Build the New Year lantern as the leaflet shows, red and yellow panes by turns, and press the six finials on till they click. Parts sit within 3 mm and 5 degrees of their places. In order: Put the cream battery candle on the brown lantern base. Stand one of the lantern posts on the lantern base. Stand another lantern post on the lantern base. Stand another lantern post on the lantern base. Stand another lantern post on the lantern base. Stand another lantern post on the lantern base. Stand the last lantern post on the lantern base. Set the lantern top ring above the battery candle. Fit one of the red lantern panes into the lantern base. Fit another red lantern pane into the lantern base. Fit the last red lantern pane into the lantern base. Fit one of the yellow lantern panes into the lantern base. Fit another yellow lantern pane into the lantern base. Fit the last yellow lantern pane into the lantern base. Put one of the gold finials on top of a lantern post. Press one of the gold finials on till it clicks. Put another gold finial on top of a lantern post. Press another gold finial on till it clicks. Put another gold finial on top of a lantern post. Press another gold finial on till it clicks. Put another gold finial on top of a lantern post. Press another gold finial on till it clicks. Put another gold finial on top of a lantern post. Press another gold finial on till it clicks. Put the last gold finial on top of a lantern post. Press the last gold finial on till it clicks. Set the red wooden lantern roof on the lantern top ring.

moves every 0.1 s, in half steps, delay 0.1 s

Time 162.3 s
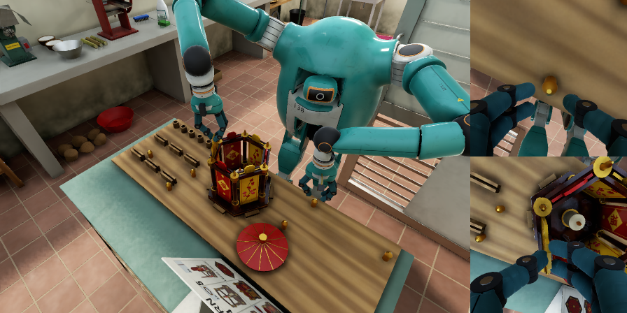C544 R480629406510600498598490482000t500492645i512508646m488508646e464549479 L561674384506600498404506529029t500524645i512478646m488478647e626594362

R500538500
R500532500
R500518500t500513494m500488495
R500506500
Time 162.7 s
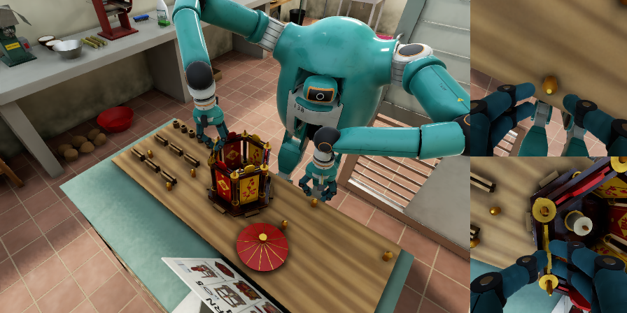C544 R480637406510600498598490482000t500492644i512508646m488508646e463553477 L561674384506600498404506529029t500524645i512478646m488478647e626594362

hold
hold
Rt500510495i500492496m500491496 L498524498
R498500500t500503499i500497499m500497499 L496546496t500497500i500504500m500504500
Rt500499500i500501500m500501500 L498548498t500490500i500505500m500505500
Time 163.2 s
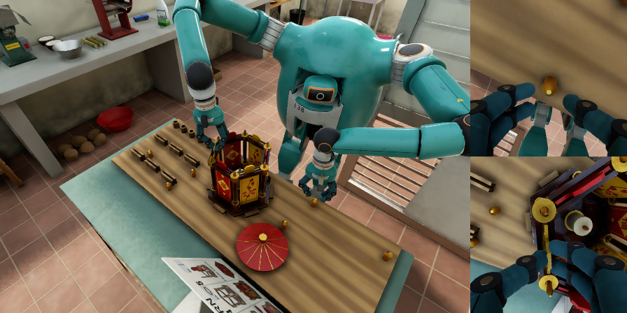C544 R480637406510600498598490482000t500492645i512508646m488508646e463553477 L561676384506600498404506529029t500524645i512478646m488478647e625595362

R500496500t500498500i500502500m500502500e504492502 L500538498m500505500
R500478500t500497500i500503500m500503500e505488506 L500522500t500496500i500505500m500505500
R494456503500498500500t500501500i500500499m500500499e505480516 L500508500t500497500i500505500m500505500
R468454519500488500500t500496500i500504500m500504500 Li500501500m500502500
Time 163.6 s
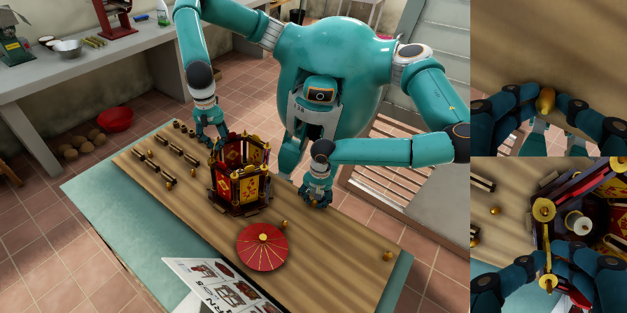C544 R480636406509600498598490482003t500489645i512510646m488510646e464552477 L561684383506600498404506529016t500515645i512483646m488483647e624601362

R441466532500478502500t500488500i500511500m500511500 Lt500491497i500505498m500506498
R427510539500474502500i500512501m500512501 Lt500498499i500502499m500502499
R429554539500472502500 L498496500t500496498i500505498m500505498
R443586531502472502500t500496500 L494480501t500494497i500507498m500507497
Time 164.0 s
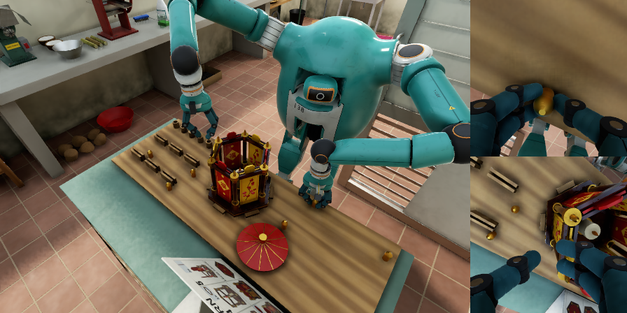C544 R467632413509600499600491498023t500479645i512520646m488520646e459554486 L561684384506600498404506529009t500513644i512486646m488486646e624601362

R458598522502472502500 L486458499500502500500t500492497i500507498m500507498
R469604517500470504500 L472436501t500492497m500507498e480460500
R475606514498470504500 L458422502500504500500e468452503
R477604514498474502500 L448414505500506500500m500506498
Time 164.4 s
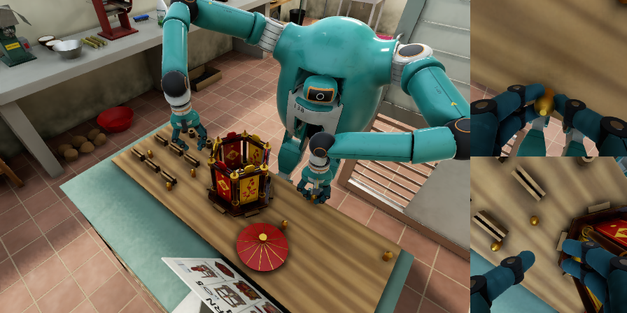C544 R459651417507600501598492517028t500477645i512522646m488522647e456562485 L558676384506600498405506530007t500512644i512488646m488488646e622596362

R481594512500478502500 L444412505500506500500t500494498i500505499
R487572507500484502500 L444412505500504500500i500504499m500505499
R492546503498490502500 L446410505500504500500t500495498m500504499
R498522502498494500500 L446410503500506500500t500496499i500503499
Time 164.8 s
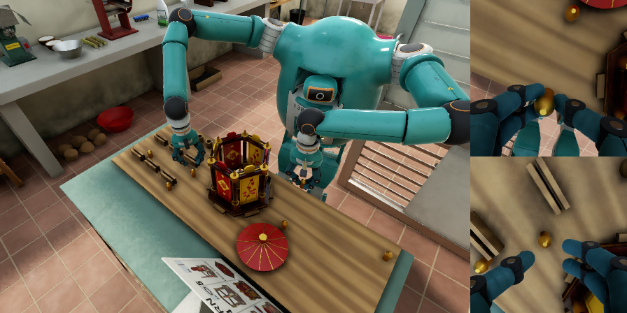C544 R455671420506600503594494533028t500477645i512522646m488522647e454572481 L546657385505600498406506533007t500512644i512488646m488488646e613586364

R500508502500498500500 L444412503500506500500t500497499i500502499m500503499
L440416505500506500500t500498499m500502499
L434422506500506500500t500498499i500501499m500501499
L426440505500504500500t500499500
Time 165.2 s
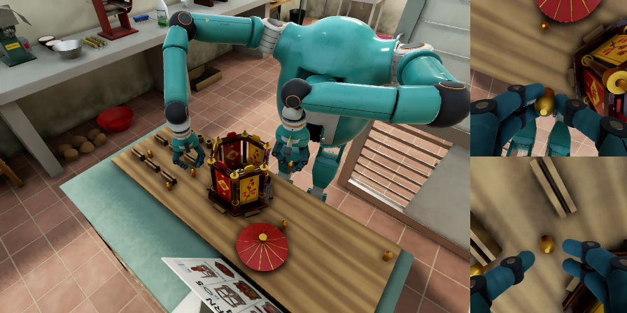C544 R454674420506600502593494536028t500477645i512522646m488522647e454573480 L532635386505600498408506538008t500513645i512488646m488487646e599575369

L422460507500504500500i500501500
L438480506t500497499m500502500
L460494504498502500500
L482500500i500502500
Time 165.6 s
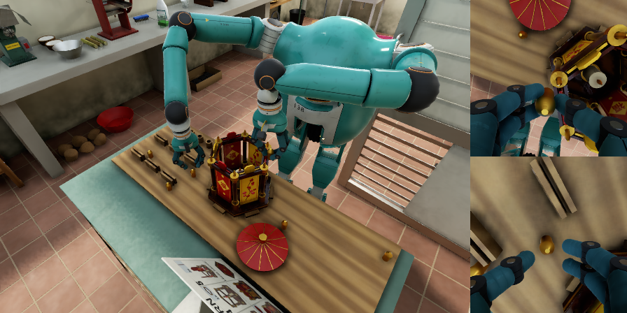C544 R454674420506600502593494536028t500477645i512522646m488522647e454573480 L518628387506600498409506540009t500513645i512487646m488487646e589573375

Lm500503499
L500500500500500502500t500498499m500502499
hold
L500502500t500499500i500501500m500501500
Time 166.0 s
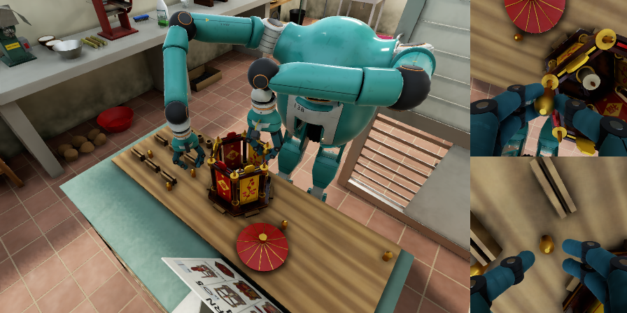C544 R455674420506600502593494536028t500477645i512522646m488522647e454573480 L516628387506600497409506541009t500513645i512487647m488487646e587573376

L498510500498500498500t500499500
L498518502494500497500t500499500
R500500500 L498526502t500499500
L500530502t500500499m500501500
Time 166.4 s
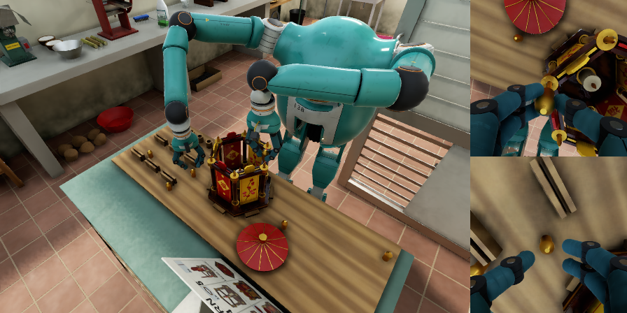C544 R454674420506600502593494536028t500477645i512522646m488522647e454573481 L516630387507600495409508540009t500513645i512487647m488487647e585575377

L500532500t500500499i500500499
L500530500t500500499
L500520500t500500501i500499500m500500499
L500508500t500500501m500499500
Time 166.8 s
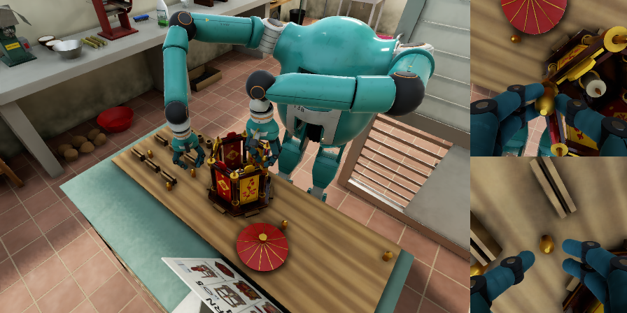C544 R455673420506600502593494536028t500477645i512522646m488522647e454573481 L516637388507600495409508540010t500514645i512487646m488487647e585578376

L500500500t500502501i500498501m500497500
L500496500t500503500i500496500m500496500
L500484500t500505500i500495500m500495500
L500472498m500496500
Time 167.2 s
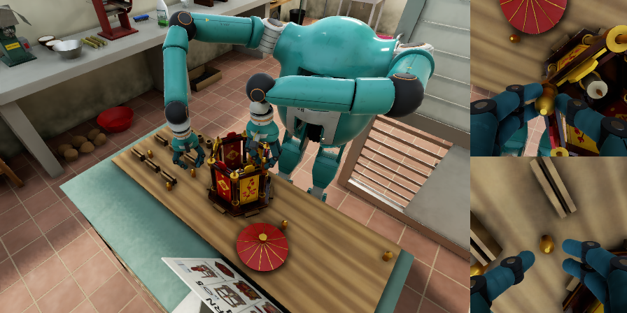C544 R455673420506600502593494536028t500477645i512522646m488522647e454573481 L516637388507600495409508540014t500516646i512485647m488485647e585578376

L502466498502500504500t500503500
L504468498507500507500t500495500i500505500m500505500
L504480498507500509500i500505500m500505500
L504492498507500507500i500505500m500505500
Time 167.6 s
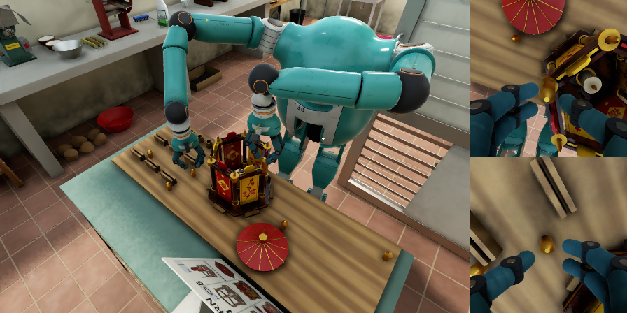C544 R454673420506600502593494536028t500477645i512522646m488522647e454573481 L516631387504600497409505540020t500519646i512482647m488482647e587575375

Lt500494500i500505500m500505500
L500504500502500502500t500495500i500505500m500505500
L500506500t500494500i500505500m500505500
L500506500t500494500i500506500m500506500
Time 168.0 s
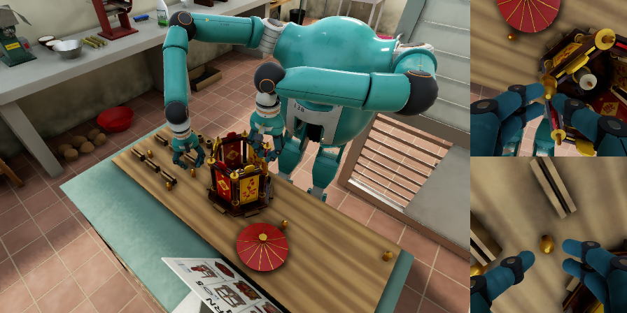C544 R455674420506600502593494536028t500477645i512522646m488522647e454573481 L516630387500600500409500541004t500510646i512489647m488489647e590576374

L500510500i500506500m500506500
L500518500t500497499i500502499m500502499
L500522500t500495497i500504498m500504498
L502530500i500503498m500503498
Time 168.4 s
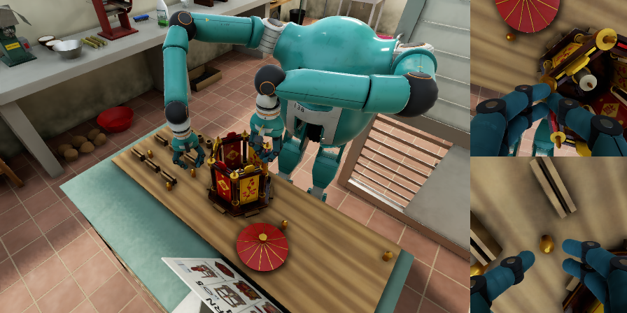C544 R455673420505600502593494536028t500477645i512522646m488522647e454573481 L516631387500600500409500540000t500507646i512494647m488494647e590576374

hold
L502528498
hold
hold
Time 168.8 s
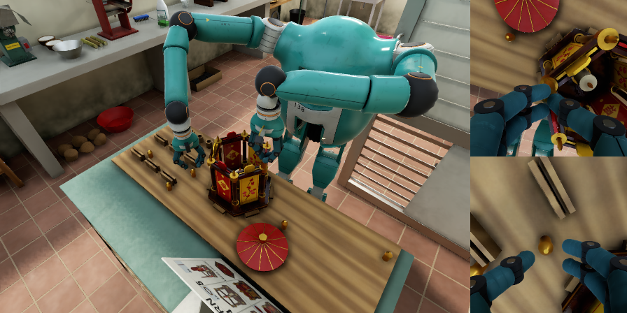C544 R455674420506600502593494536028t500477645i512522646m488522647e454573480 L516632387499600500409499541000t500507645i512494645m488494645e590576374

R497510494 L500504500
R495524492e503508486 L502480496
R495534494 L511452483498502500500
R498534498t500503500i500496500m500496500 L523436468
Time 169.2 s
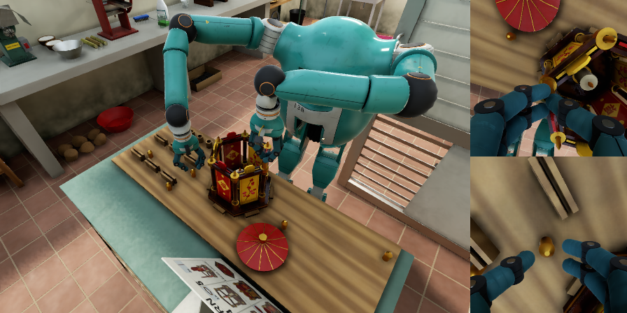C544 R454678419506600502593494536028t500477645i512522646m488522647e454576478 L517629386500600500409500541000t500504644i512495645m488495645e591574373

R502532502t500509500i500495500m500495500 L537474448496504500500t500503500i500497500m500497500
R502526500t500504500m500495500 L548524431496506498500t500512501i500489501m500489501
Rt500504500i500495500m500495500 L543566438496506498500t500518501i500484501m500484501e544526474
R500504500t500503500i500495500m500495500 L530586455496506498500t500516501i500485501m500485501
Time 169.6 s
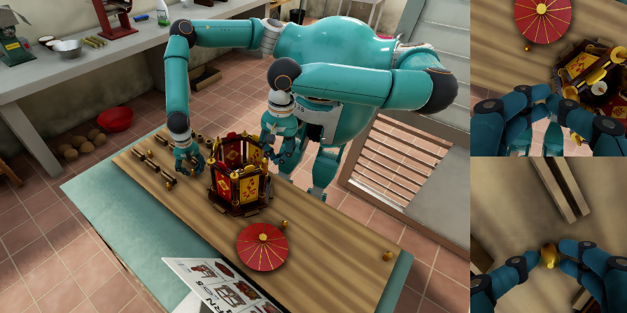C544 R454683419506600502593494536018t500483645i512518646m488518647e454579476 L524625376500600497410501543000t500507644i512492646m488492645e598573370

Rt500502500i500499500m500498500 L521598470494508499500
Rt500510496i500493497m500492497 L516604478494506499500
Rt500502499i500498499m500497499 L514606481496506500500
R500500500t500507498i500494498m500494498 L514606481496506500500
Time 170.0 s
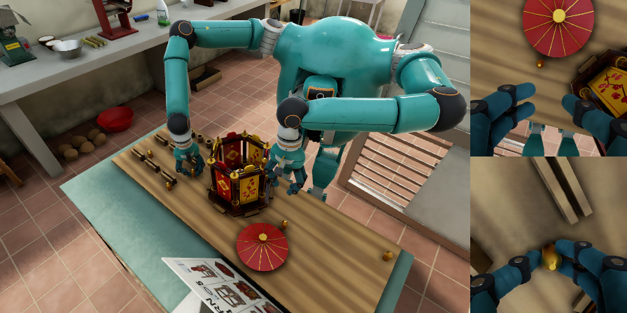C544 R454684419505600502593494536009t500487644i512514646m488513646e454579476 L530649368501600493412504548028t500523645i512478647m488478647e604586366

R504484504500496500500t500510496i500490497m500491497 L514602481496506500500
R511464509500492500500t500513494i500489496m500490496 L512592483496504500500
R526442520500486500500t500512495 L511570489496504500500
R543430530500480500500t500510496i500491497m500493497 L506546495
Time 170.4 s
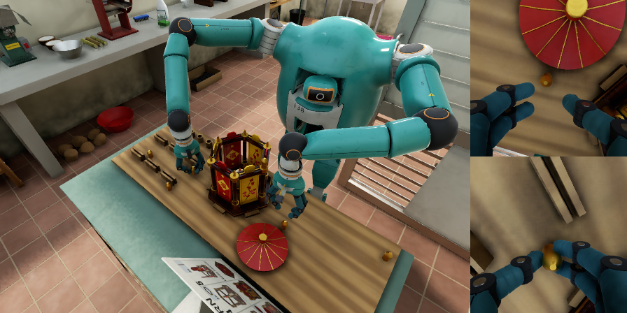C544 R455680420505600502592494538007t500487644i512512645m488511645e454576478 L532668364501600491414505551029t500523645i512477647m488477647e605594365

R550422538500476500500t500509497i500492498m500493498 L502524498
R552422539502472498500t500508497m500494498
R554420539502472498500i500493498e507452550
R554420539502472500500t500506498i500494498m500496499
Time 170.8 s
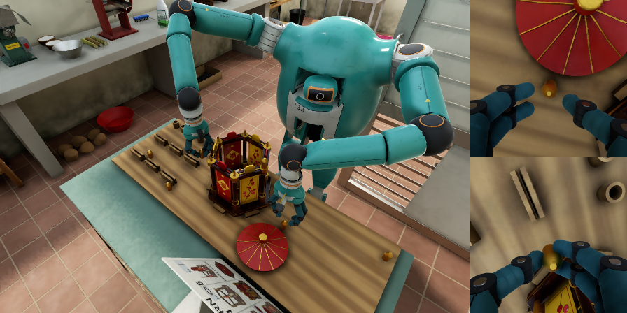C544 R467661429505600503582495556007t500487644i512512646m488511646e454563492 L533674363500599490415506552029t500523645i512477647m488477647e605597366

R555420533502472500500t500505498i500495498m500497499
R556420525502472498500t500504498i500496498m500498499
R559418507502472498500t500503499i500497499
R559418489502472500500m500499500
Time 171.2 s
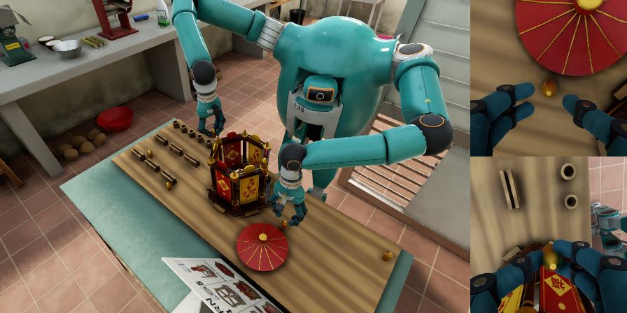C544 R479643436504600504569495572008t500487645i512513646m488512646e457555499 L533674363500599490415506552029t500523645i512477647m488477647e605597366

R566426474502470500500e523460468 L500500500
R573438467500470498500e528460455
R579460465500474498500t500504499i500496499m500497499
R577480467500478498500t500503499i500497499m500498499
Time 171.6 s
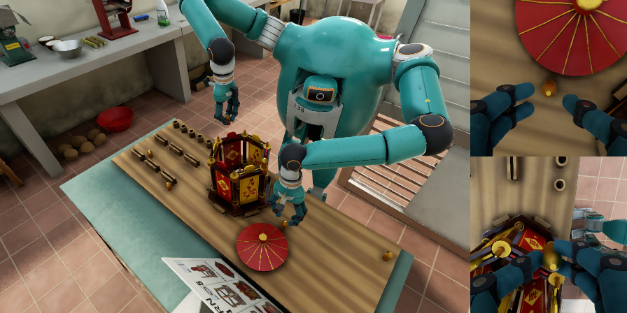C544 R494628430503600505551495586009t500487645i512513646m488512646e462547490 L533674363500599490415506552029t500523645i512477647m488477647e605597365

R556494475500484500500t500502499
R533502483500488500500m500499500
R515504493
hold
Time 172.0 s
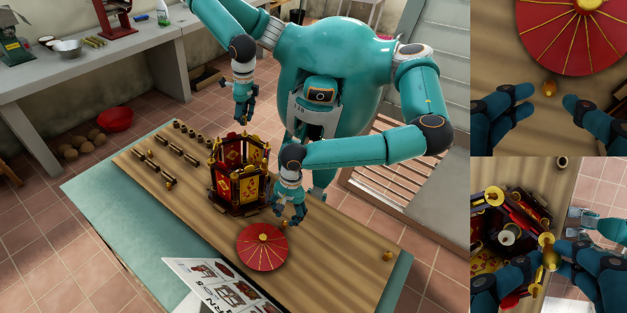C544 R504627426502600505541494591009t500486645i512513646m488512646e465546483 L533674363500599490415506552029t500523645i512477647m488477647e605597365

R500502500500500498500
hold
hold
R496510498502500502500
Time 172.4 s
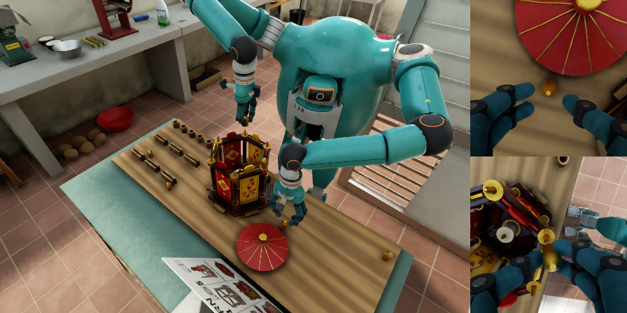C544 R505628426503600505541494591009t500486645i512513646m488512647e465546482 L533674363500599490415506552029t500523645i512477647m488477647e605597365

R494520497504500502500
R496528498
R498530500
R500530502
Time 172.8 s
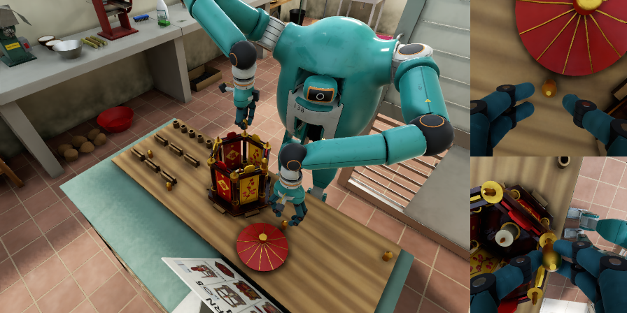C544 R504631425502600507541493591009t500486645i512513646m488512647e465548480 L533674363500599490415506552029t500523645i512477647m488477647e605597365

R500530500500500502500t500502500i500498500
R500520500t500501500i500499500m500499500
R500510500t500499500i500501500m500501500
R500502500t500498500i500502500m500502500
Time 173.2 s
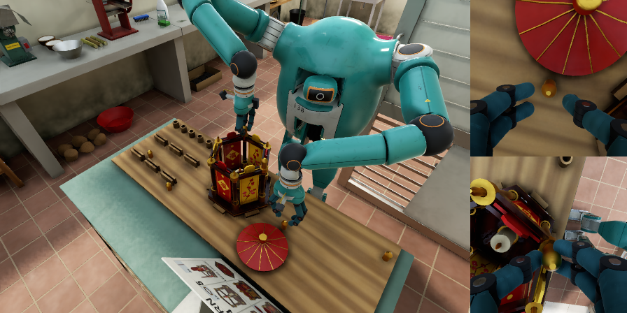C544 R504637425501600507541493591009t500486645i512513647m488512647e465550478 L533674363500599490415506552029t500523645i512477647m488477647e605597365

R500496500t500496500i500504500m500504500e504492502
R500484500t500496500i500504500m500505500
R500472500i500504500m500505500
R500468500496500500500t500498500
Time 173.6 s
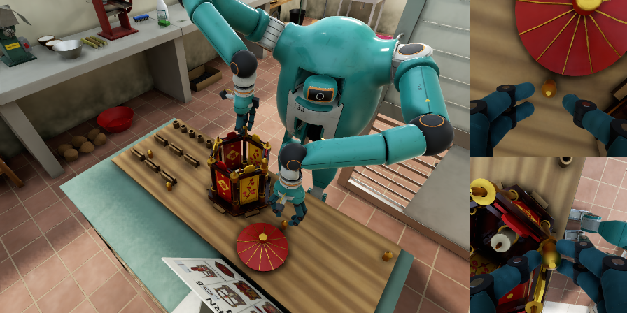C544 R504635425501600507541493591017t500482645i512517647m488516647e465548479 L533674363500599490415506552029t500523645i512477647m488477647e605597366

R500470502492500501500t500504500i500495500m500495500
R500480504490500501500m500495500
R500490504490500501500m500495500
Rt500504500i500494500m500495500
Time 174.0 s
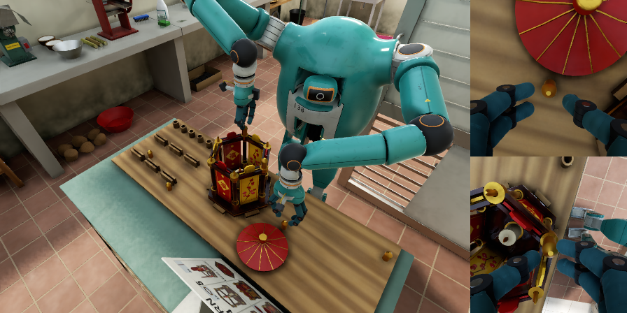C544 R504630425501600502541498591014t500484645i512515647m488515647e465546483 L533674363500599490415506552029t500523645i512477647m488477647e605597366

R500502500t500504500i500495500m500495500
R500506500t500504500i500494500m500495500
R500508500t500504501i500494500m500494500
R500512500t500504501i500495500m500494500
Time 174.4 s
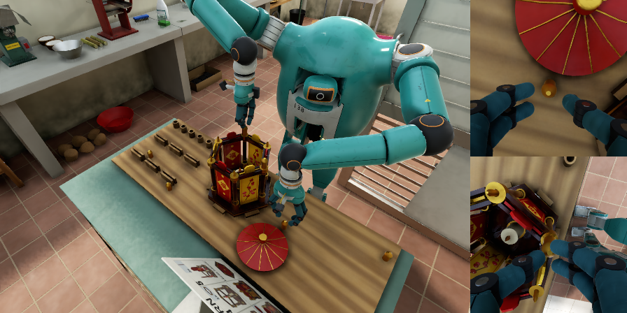C544 R504630426500600500541500591002t500489645i512508647m488509647e464546484 L533674363500599490415506552029t500523645i512477647m488477647e605597366

R500518500t500505500m500496500
R500522502t500504498i500497499m500497499
R498526502t500506496i500496498m500497498
R496526502t500506497
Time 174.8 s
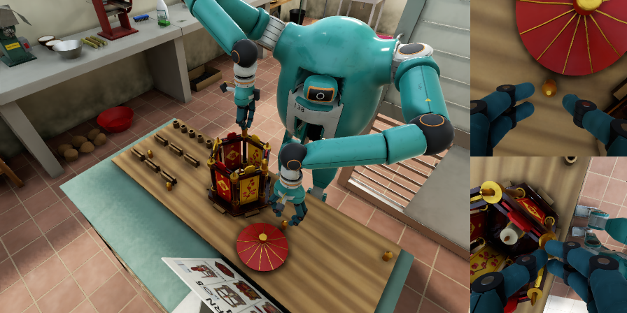C544 R504632426500600499541501591000t500490646i512504646m488504646e464547483 L533674363500599490415506552029t500523645i512477647m488477647e605597366

R496526502
hold
hold
R496502502 L496520496
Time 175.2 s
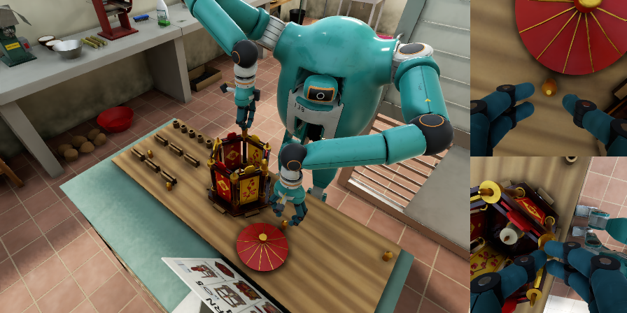C544 R504632425500600499541501591000t500489646i512504645m488504645e464547483 L533674363500600490415506552029t500523645i512477647m488477647e605597366

R494480503502498502500 L496542496t500496500i500504500m500504500
R484460495500490502500 L498548498i500505500m500505500
R471452491500480500500e500488524 L500536498498500500500t500496500i500505500
R455474486502472500500t500498499i500503500m500503500 L500522502t500496500i500505500m500505500
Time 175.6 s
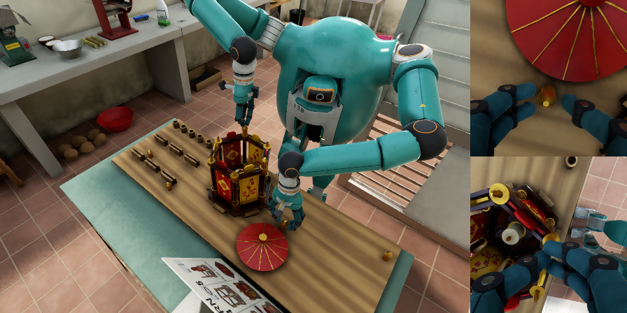C544 R502628425500600500538500593000t500494645i512503645m488504645e464546485 L532681363501599490415506552024t500521645i512480647m488480647e604602366

R438498482502466500500t500489501i500513501m500512501 Lt500496500i500505500m500505500
R432510480502462500500t500484501i500519501m500516501 L500502498t500496500i500505500m500505500
R434512480500462500500t500485501m500516501 Lt500497499i500503499m500503499
R436512480500462500500 Lt500490496i500508497m500508497
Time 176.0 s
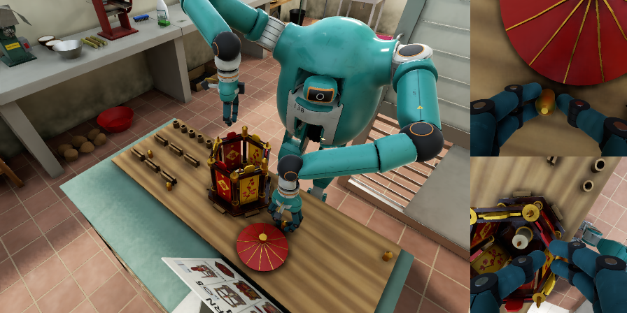C544 R489625421500600501511499599015t500482645i512515646m488515646e461550488 L532684363501599489415506552013t500516645i512486647m488486647e603603366

R438514482502462502500 L500498500t500489496i500508497m500508497
R438514482502462502500i500502500 L498484500500506500500t500492497i500506498m500506498
R438516482500462500500 L494466503500512500500i500504499m500507498
R440520483500462500500 L488438505500518500500t500495498i500503499
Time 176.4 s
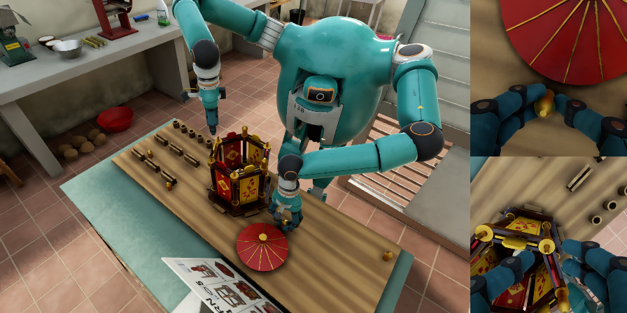C544 R477628417500600502486498599028t500476645i512522647m488522646e459554487 L532683363500599489416506553008t500513644i512489645m488486646e604602366

R444528485502462502500e497516484 L483416510502524500500i500502499
R450536484502462502500 L479406510502528500500t500496499m500506498
R457544486500462502500 L479404508500532500500
R459550488500462502500 L479402508500532500500i500502500
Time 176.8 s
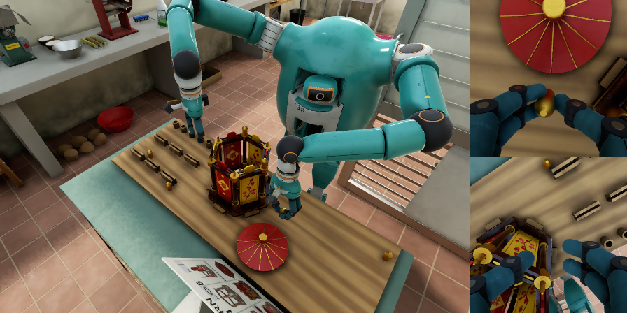C544 R465633414499600503458497591029t500476645i512522647m488522646e458558484 L529666364498599490426506567008t500513644i512489645m488487646e603593366

R459550488500462502500 L477400510500532500500
R459552488500462500500 L477402510502532498500
R459552488500462500500 L473406511502534498500t500496499
R459552488500462502500 L457420518500536500500t500497499i500501500m500505499
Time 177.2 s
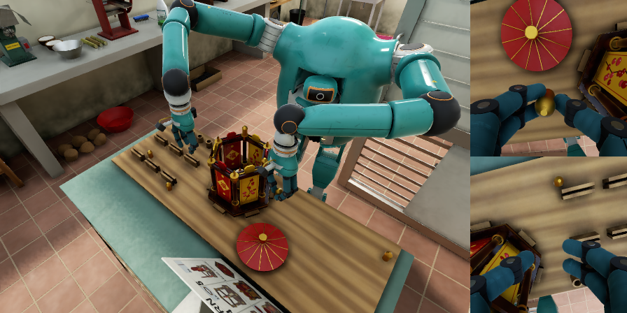C544 R454646411498600503432497573029t500476645i512522647m488522646e456567480 L523641367496599491447506585009t500513645i512489646m488487646e600580368

R459552488500462502500 L440438526500534500500m500504499
R459552488500462502500 L423460535500534500500t500498499i500500499m500503499
R459552488500462502500 L411476538500534500500m500502499
R459552488500462502500 L413484538500530500500i500499500
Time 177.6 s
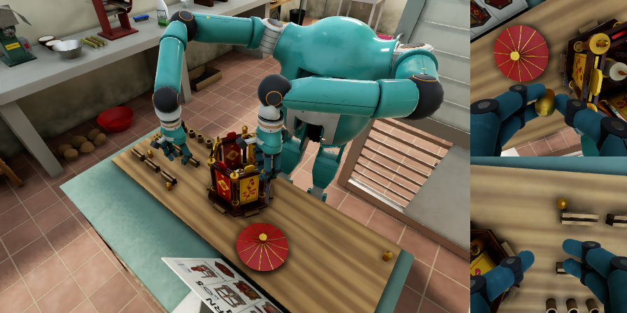C544 R447656408496600503416496554029t500476645i512522647m488522646e455573477 L512630372494599492468506595009t500514645i512489646m488486647e590576373

R461552488500462502500 L423488533500524500500m500503498
R461552488500464502500 L446494523498518502500t500496499i500502500m500505498
R461554489500468502500 L471500513498512502500t500495498i500503499m500506498
R473542492500476502500 L490502503t500494498i500504499m500507498
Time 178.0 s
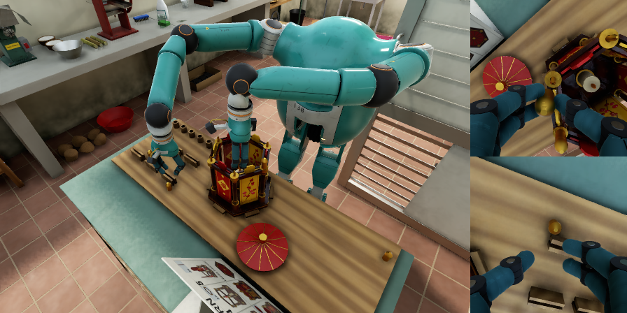C544 R438667405495600502404495528029t500476645i512522647m488522646e455582473 L496627379493600493487506599009t500514645i512488646m488486646e574576385

R488526495500486502500 L498502500m500506498
R498512498500494500500 Lt500495498
R500504500500498500500 Li500502499m500505498
Lt500496499m500504499
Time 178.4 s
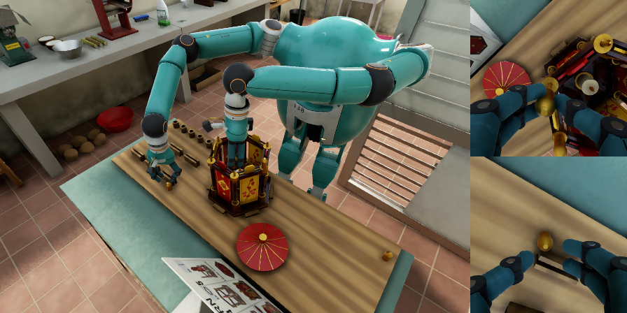C544 R434674404494600501401494516029t500476645i512522647m488522646e456587470 L494628380492599493489506599008t500513645i512489646m488487646e573577386

Lt500497499i500501500
L500502500
L498510500501500494500
L496520502501500490500t500498499m500503499
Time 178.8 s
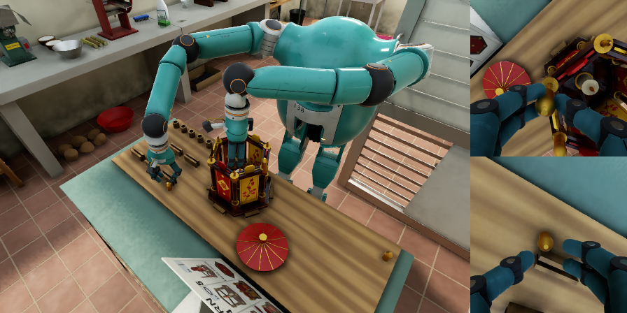C544 R434674404494600501401494516029t500476645i512522647m488522646e456587470 L494628380492599493489506599009t500514645i512489646m488487646e572577387

L496526502501500492500i500501499
L500528500
L502532500t500498500i500499500
L500530500i500500501m500502499
